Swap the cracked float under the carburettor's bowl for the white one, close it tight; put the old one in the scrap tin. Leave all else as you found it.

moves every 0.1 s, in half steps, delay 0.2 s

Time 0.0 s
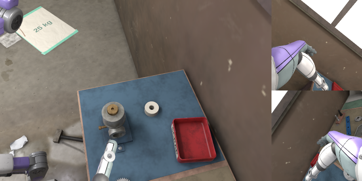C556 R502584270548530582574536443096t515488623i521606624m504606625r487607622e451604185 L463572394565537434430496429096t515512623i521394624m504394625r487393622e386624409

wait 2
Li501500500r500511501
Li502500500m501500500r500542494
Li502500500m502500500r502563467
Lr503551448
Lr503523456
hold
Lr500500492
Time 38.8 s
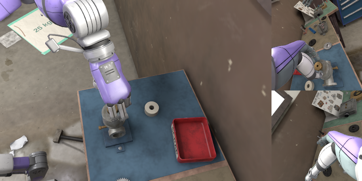C556 R505584234574529561550536422096t515488623i521606624m504606625r487607622e411579169 L486618317500600500467500594033t515477624i524429626m506429625r490460566e431585390

L500500500500614500500t500496501i500506500m500505500e564504408
L500500498502610500500
L500500498502578500500t500496500i500506500m500505500
L500500500502538500500t500495500i500506500m500505500
L500500502t500499500i500506500m500505500
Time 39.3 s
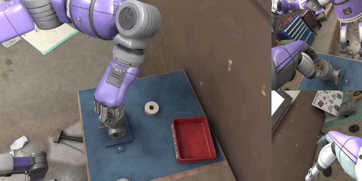C556 R505584234574529561550536422096t515488623i521606624m504606625r487607622e411579169 L486618317500600499556501583026t515475625i524434626m506433625r490460566e444588372

L500500500504496498500i500502500m500505500
L500502500504460500500t500495499i499503499m500501500e484496536
L502502502502418500500t500490497i499505498m500501498r500500498
L500500504500392500500t501485496i499507498m500503498r500500497
L500500502500388500500m500505498e436492592
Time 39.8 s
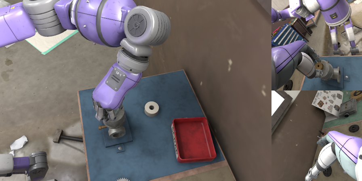C556 R505584234574529561550536422096t515488623i521606624m504606625r487607622e411579169 L486618316500600500561500579022t515475625i524438626m506438626r490460566e445588370

L500500500500386500500t503488497r500500497
L500500500498388498500r500500497
L498500500498390498500e448452544
L498500500498398498500r500500497
L498500500500398500500
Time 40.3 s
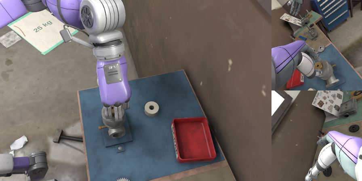C556 R505584234574529561550536422096t515488623i521606624m504606625r487607622e411578169 L486618317500600501466499594020t514472624i525438626m507437625r490459562e430585391

L498500500500398500500t504488497i498508497r500499497
L498500498500396500500
L498500498500394498500e524442446
L498500498500388498500r500499498
L498498498502388500500
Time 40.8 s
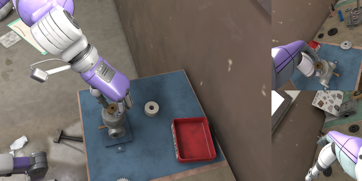C556 R505584234574529561550536422096t515488623i521606624m504606625r487607622e411579169 L486618317499600500404499529020t514472624i525438626m507437625r490459558e426571390

L500498498502388500500e546464404
L500500498502388500500
L498498498502386498500e540486402
L500498498502388500500
L500498496502408500500e526502426
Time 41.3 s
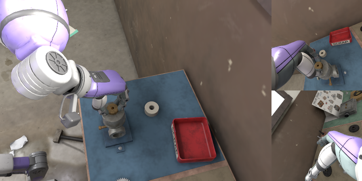C556 R505584234574529561550536422096t515488623i521606624m504606625r487607622e411579169 L486618317499600499424499435020t515472624i525438626m506437625r490458556e436561369

L500500496502450500500
hold
hold
hold
L500496498t503487497i498510497m499507497r499499500
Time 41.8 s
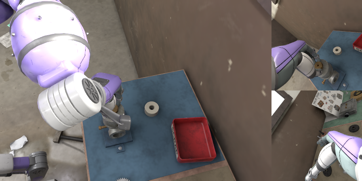C556 R505584234574529561550536422096t515488623i521606624m504606625r487607622e411579169 L486618317500600500477500403020t516472624i525437626m506437625r490458556e442561355

L500494498t503484496i497512497m499508497
Li497512496m500508496
Lt502483495
Lt501483495m500507497
hold
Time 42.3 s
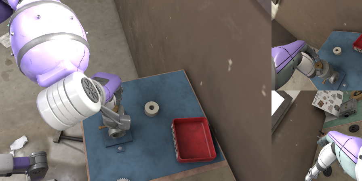C556 R505584234574529561550536422096t515488623i521606624m504606625r487607622e411579169 L486617317500600500477500403019t517472624i524437626m506438625r489457556e442560355

L500496498
L500484498500504500500
L504470498500508500500
L520468494500514500500
L542480490500520500500
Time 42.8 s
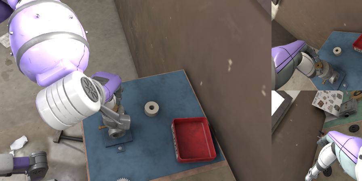C556 R505584234574529561550536422096t515488623i521606624m504606625r487607622e411579169 L486615316500600500475500403019t517472624i524437626m506438625r489457556e441559355

L566508484500524500500t500483495
L582536482500528500500
L582564480500528500500
L572580482500526498500e530568482
L560588486500524498500e530584492
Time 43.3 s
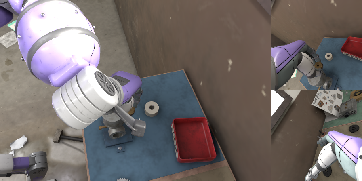C556 R505584234574529561550536422096t515488623i521606624m504606625r487607622e411579169 L501616313499600500456500410019t516472624i524438626m506438625r489457556e445565349

L552590488500522498500e526598500
L538584492500518498500e518592502
L522574494500512498500e510574504
L510554496500506498500e504552504
L502540498e502542504
